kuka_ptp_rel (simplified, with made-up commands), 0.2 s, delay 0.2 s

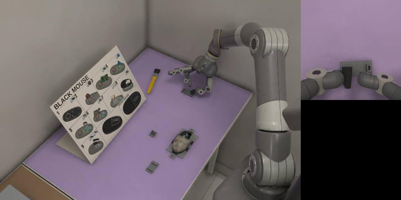R joints 46 43 11 88 1 68 -75, 585 -275 41, 15 39 -91, 98 9 20, 19, tips 0 -22 158, 30 124 157, 0 20 160, -30 123 159. Torso joints 676. Base. Camera -78 694 1220, 47 -48 -74, -72 -70 0

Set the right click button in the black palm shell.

GRIP(18.8)
